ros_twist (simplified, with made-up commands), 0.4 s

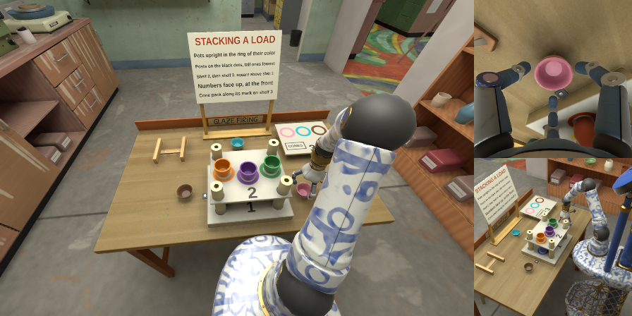R 422 -199 53, 0 0 -100, -38 93 -1, 79, tips 0 -48 146, 41 24 146, -41 24 146. Base. Head -6 49. Camera 18 143 738, 66 -7 -75, -10 -99 0

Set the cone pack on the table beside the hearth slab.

twist: {linear: {x: 0.061, y: -0.156, z: 0.108}, angular: {x: -0.01, y: -0.01, z: -0.23}}
gripper: {position: 0.088}
thumb: {thumb_x: 0.000, thumb_y: 0.000, thumb_z: 0.000}
index: {index_x: 0.000, index_y: 0.000, index_z: 0.000}
middle: {middle_x: 0.000, middle_y: 0.000, middle_z: 0.000}
cmd_vel: {linear: {x: 0.000, y: 0.000}, angular: {z: 0.000}}
head: {pan: 0.00, tilt: 0.00}
